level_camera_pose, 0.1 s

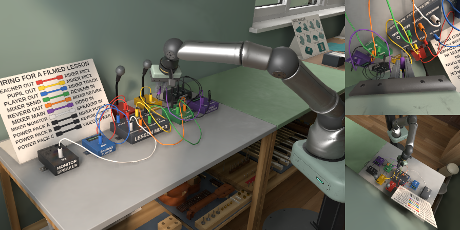R -35 503 1281, -23 86 46, -95 -8 -31, 13. Base. Camera 687, 1 43 90, 100 -3 0
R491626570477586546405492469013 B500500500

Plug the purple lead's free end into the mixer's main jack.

R491636572475580555407497463000
